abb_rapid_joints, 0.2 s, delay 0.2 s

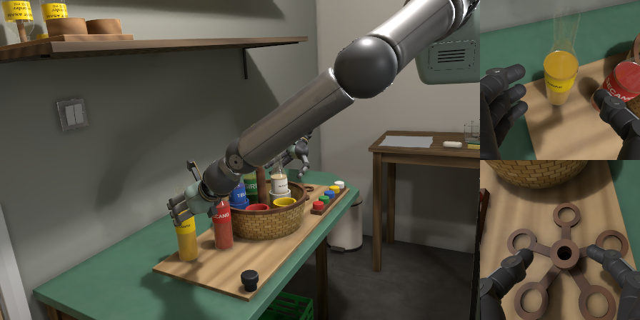R joints 56 41 -91 63 -35 30 121, 576 -166 90, 9 73 -68, 99 -13 -1, 58, tips 0 -39 145, 23 103 129, 0 37 147, -23 102 130. L joints 47 68 -79 73 -8 20 156, 650 440 184, 69 -44 -58, -54 -84 0, 74, tips 0 47 145, 23 -45 147, 0 -45 147, -23 -44 147. Torso joints 918. Camera 107 1218 564, 43 -86 -26, -90 -42 -9
T_ROB_R: MoveAbsJ [56.3,40.6,-90.9,63.1,-35.5,30.1,120.5], vmax, fine, tool0;
T_ROB_R: g_MoveTo 57.9;
T_ROB_R: Set_thumb [0.0,-38.9,144.8];
T_ROB_R: Set_index [23.0,102.9,128.6];
T_ROB_R: Set_middle [0.0,36.7,146.6];
T_ROB_R: Set_ring [-23.0,101.8,130.0];
T_ROB_L: MoveAbsJ [46.6,67.5,-79.2,73.3,-7.9,20.0,155.9], vmax, fine, tool0;
T_ROB_L: g_MoveTo 74.5;
T_ROB_L: Set_thumb [0.0,46.8,144.8];
T_ROB_L: Set_index [23.0,-45.0,146.9];
T_ROB_L: Set_middle [0.0,-45.3,146.8];
T_ROB_L: Set_ring [-23.0,-44.4,146.8];
Set_torso [918.2];

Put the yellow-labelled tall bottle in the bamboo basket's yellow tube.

T_ROB_R: MoveAbsJ [56.3,40.5,-91.0,62.9,-35.5,30.2,120.5], vmax, fine, tool0;
T_ROB_R: g_MoveTo 58.0;
T_ROB_R: Set_thumb [0.0,-38.7,144.8];
T_ROB_R: Set_index [23.0,103.3,129.3];
T_ROB_R: Set_middle [0.0,36.4,146.3];
T_ROB_R: Set_ring [-23.0,103.3,129.3];
T_ROB_L: MoveAbsJ [46.9,65.6,-79.2,71.5,-8.3,19.8,155.6], vmax, fine, tool0;
T_ROB_L: g_MoveTo 67.2;
T_ROB_L: Set_thumb [0.0,42.3,144.7];
T_ROB_L: Set_index [23.0,-41.0,146.9];
T_ROB_L: Set_middle [0.0,-41.3,146.8];
T_ROB_L: Set_ring [-23.0,-40.4,146.8];
